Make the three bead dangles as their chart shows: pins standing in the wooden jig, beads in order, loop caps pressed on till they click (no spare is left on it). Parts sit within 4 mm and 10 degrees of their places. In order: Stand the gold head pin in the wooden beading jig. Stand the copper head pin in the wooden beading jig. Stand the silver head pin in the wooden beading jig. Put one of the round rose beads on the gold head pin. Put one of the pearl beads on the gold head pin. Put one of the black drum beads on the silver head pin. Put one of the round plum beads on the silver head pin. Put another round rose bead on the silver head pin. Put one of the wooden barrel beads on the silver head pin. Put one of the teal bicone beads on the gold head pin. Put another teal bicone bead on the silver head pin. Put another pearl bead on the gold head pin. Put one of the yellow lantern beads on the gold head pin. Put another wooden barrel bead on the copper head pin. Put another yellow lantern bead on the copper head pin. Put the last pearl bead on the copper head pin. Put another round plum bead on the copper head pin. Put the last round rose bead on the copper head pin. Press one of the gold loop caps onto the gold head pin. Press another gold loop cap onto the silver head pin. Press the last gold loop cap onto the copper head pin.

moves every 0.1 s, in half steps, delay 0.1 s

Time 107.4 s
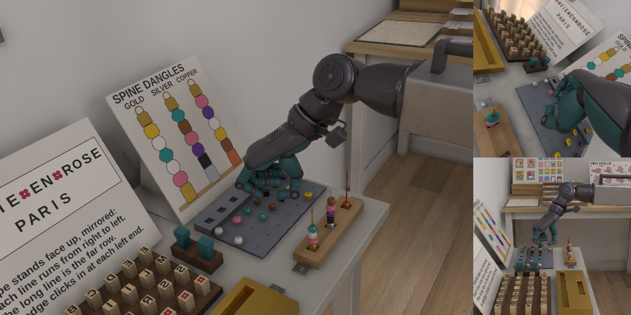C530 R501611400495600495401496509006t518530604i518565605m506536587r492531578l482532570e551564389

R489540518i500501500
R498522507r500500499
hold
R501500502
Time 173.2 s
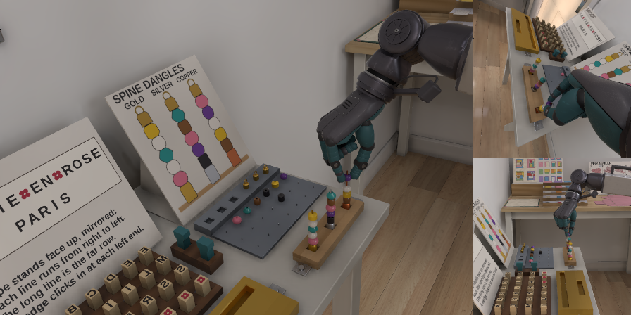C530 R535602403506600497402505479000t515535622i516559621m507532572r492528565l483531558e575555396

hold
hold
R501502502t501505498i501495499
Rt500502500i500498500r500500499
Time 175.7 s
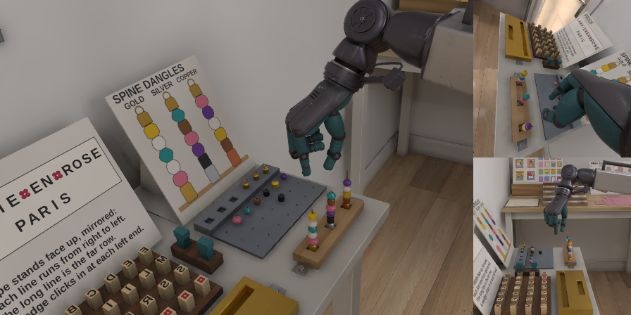C530 R520596402506600497403505475006t515530622i515566623m506536586r492531578l482532570e561549398

R406538498498490501500t501507498i501492498m500499496r500499496l501499497
R409538498498488501500t501511496i502488497m500498496
R414536499500490503500t501508497i501492498m500498496r500499496l502499496
R424534499501492502500t500503499m500498496r500499496l502500496
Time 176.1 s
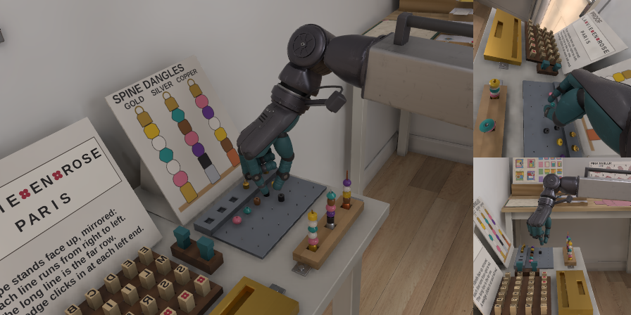C530 R498605402507600497406505466000t516540619i517555620m507535583r492530575l482531567e537557401

R447536499501494502500i500500501m500498496r500499496l502500496
R473534500t499489504i498512503m500501503r500501503l499502504
R491522502m500501503r500501503l499502505
R498508501498500501500m500503506
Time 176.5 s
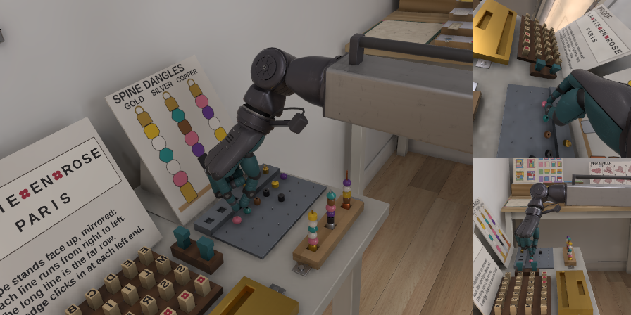C530 R489612401507600497407505463000t516536621i516560622m507534582r492530575l483532566e530563402

Rr500501502l500500502
hold
R501500502l500500502
R500512500
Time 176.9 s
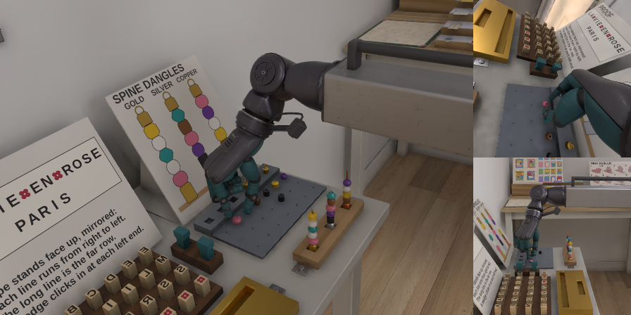C530 R488612401506600497407505463006t515530622i515566623m507536586r492532578l482532569e530563402

R500522500l500500502
R500522500
R500516500
hold
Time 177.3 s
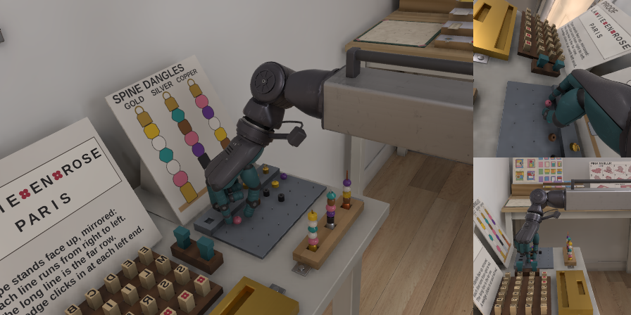C530 R488616401506600497407505463007t515529622i515566623m507536586r492532578l482532570e529566402

hold
R501500502
hold
Rt500503500i500498500
Rt500506499i501495499
hold
Rt500505500
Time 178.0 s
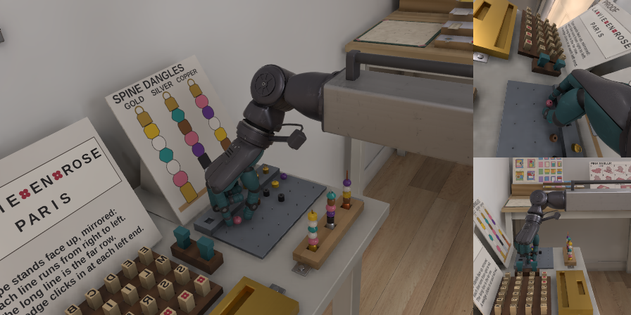C530 R488617401506600497407505463003t515532622i516564622m507536586r492532578l482532570e529567402

Rt500503500i499506501
Rt500499500
Rt500503498i500501500m500500499r500499498l500500499
Rt501508497i501492499m500498496r500499496l501499497
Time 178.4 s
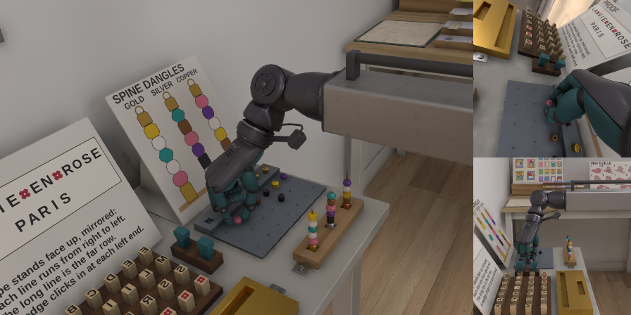C530 R488617401506600497407505463001t515535622i515567623m507536586r492532578l482532570e529567402

Rl502499496
Rm500498496r500499496l502499496
Rt500506499i501493499m500498496r500499496l502499496
Rm500498496r500499496l501499496
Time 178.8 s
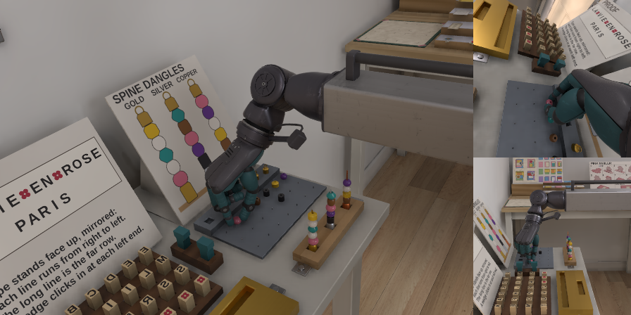C530 R488617401506600497407505463000t516538621i516563622m507534583r492531575l483531566e529567402

Rt500508498m500499496r500499496l501499496
Rm500499496r500499496
Rm500499496r500499496l501500498
Rm500499496r500499496
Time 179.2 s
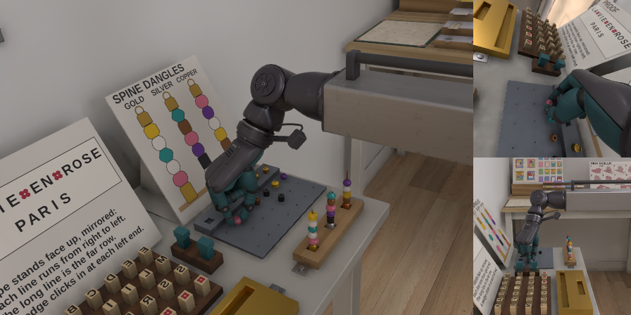C530 R488617401506600497407505463000t515538621i516563622m507533578r492529570l484530561e529567402

R501494502
R501486502m500500497r500500496l500501499
R507470502
R515458504t501508497m500500497l500501499
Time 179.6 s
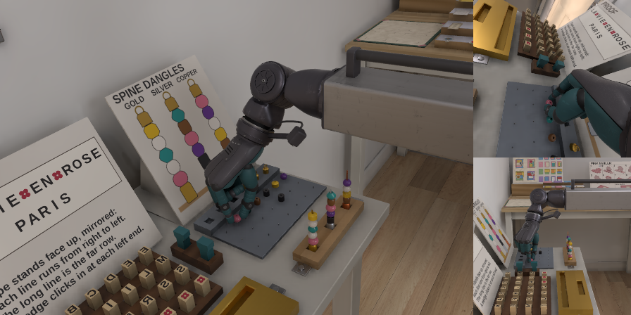C530 R488614401506600497407505463000t515539621i516563622m507532574r492529567l483530559e530564402

R542454506500504500500
R572456509500506500500r499500497
R592456509500506500500
R600452510500506500500
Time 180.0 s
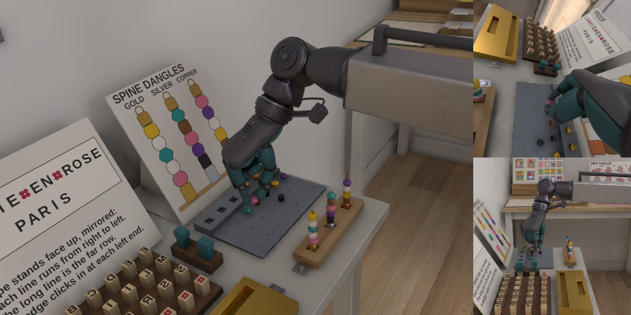C530 R499606402506600497406504465000t515539621i516563622m507532572r492529566l483531558e537558402

R603452511499508498500
R604452512499508498500
R601462512499506498500
R598474512499504498500
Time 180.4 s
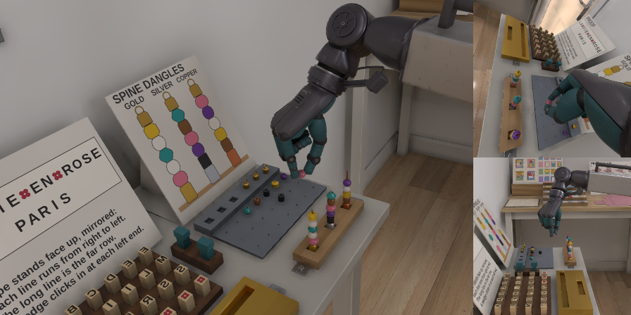C530 R522595404505600497404504471000t515539621i516563622m507532572r492529565l483531557e562549401

R584488512
R562498509
R535502507
hold
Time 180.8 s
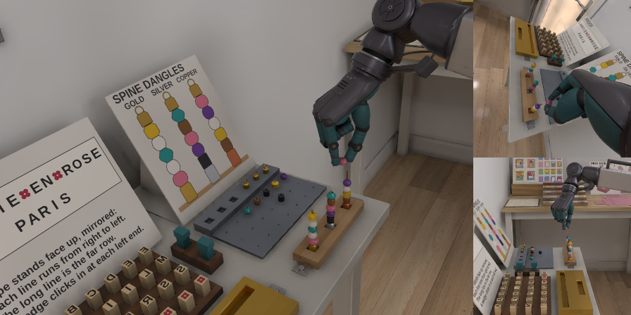C530 R536594406506600496404504472000t515539621i516563622m507532572r492529565l483531557e574548401

hold
hold
hold
R502500496
R504502492
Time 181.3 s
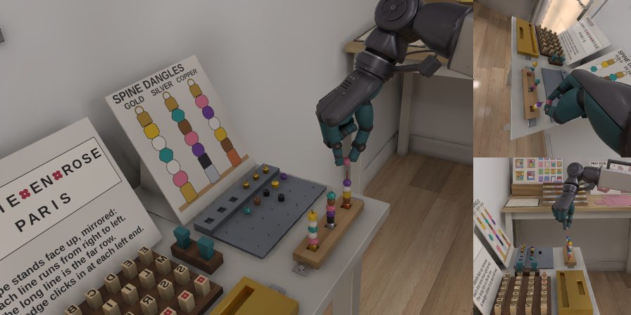C530 R536594406506600496404505472000t515539621i516563622m507532572r492529565l483531557e574548401

R504502489499502498500
R506502491
R502504496
R497508500
